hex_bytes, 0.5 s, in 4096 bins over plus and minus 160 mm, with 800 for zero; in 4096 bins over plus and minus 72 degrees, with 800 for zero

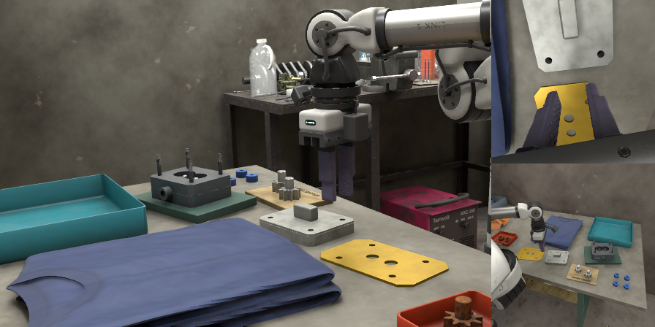R 120 247 896, -1 100 -1, 72 1 70, 29. Base. Camera 328, -1 22 98, 100 6 0

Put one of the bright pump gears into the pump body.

D32ADE7FA800800800BCC800800800
